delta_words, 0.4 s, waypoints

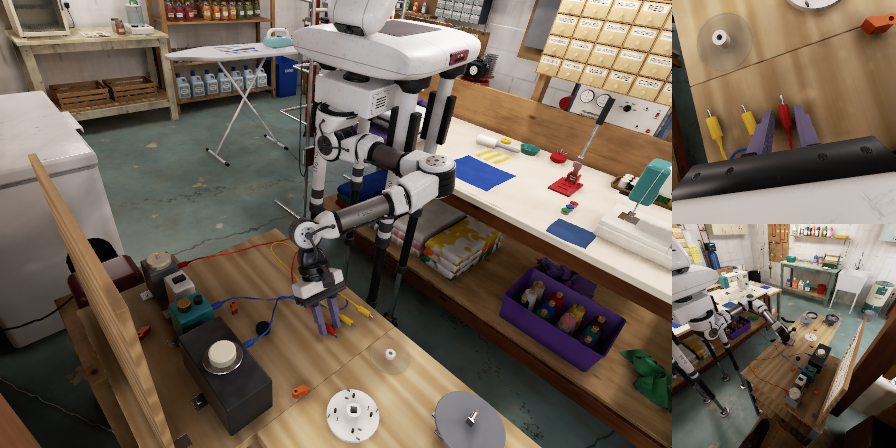R 44 694 578, 31 86 -41, -79 0 -61, 29. Base. Camera 710, 5 58 82, 100 -9 0

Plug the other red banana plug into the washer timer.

R tipaway 0 close 29 B500500500
